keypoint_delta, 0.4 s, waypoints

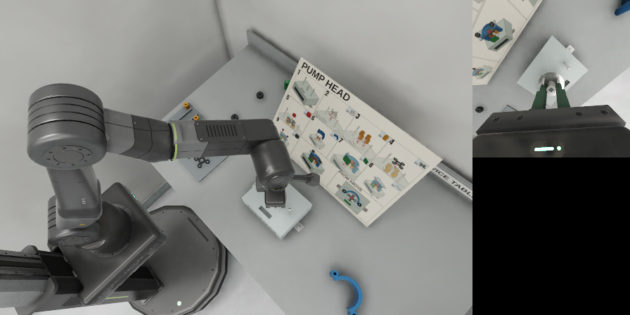R -14 806 222, 0 100 0, -2 0 -100, 18. Camera 941, -14 91 38, 99 15 0

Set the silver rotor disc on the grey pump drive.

R498511500500500482500501516
